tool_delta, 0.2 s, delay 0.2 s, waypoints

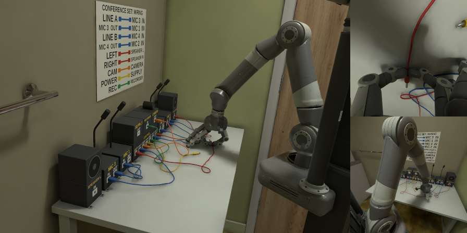R 223 569 1352, -4 98 17, -100 -2 -8, 0, tips 0 -15 157, 30 120 160, 0 9 160, -30 116 164. Camera 574, 2 30 95, 100 -7 0

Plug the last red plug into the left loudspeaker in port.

R496500484496500495499t500503499i500495504m500495497r500500500
